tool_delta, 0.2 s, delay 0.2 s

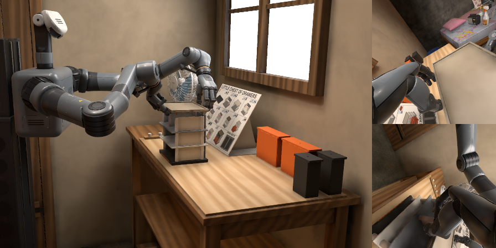R -90 301 1628, 55 82 17, -41 8 91, 26, tips 18 14 123, 23 31 86, 6 80 125, -13 40 67. L 76 284 1682, -9 99 -5, -42 1 91, 50, tips 17 -14 124, 27 -80 124, 6 -80 124, -13 -40 67. Base. Camera 1262, 0 21 98, 100 -1 0

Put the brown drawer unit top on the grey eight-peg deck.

R503502507501498499501t498499500i500500500m500500499r500500500 L500501505502498501500t501500501i500500501m500499500r500500500 B500500500
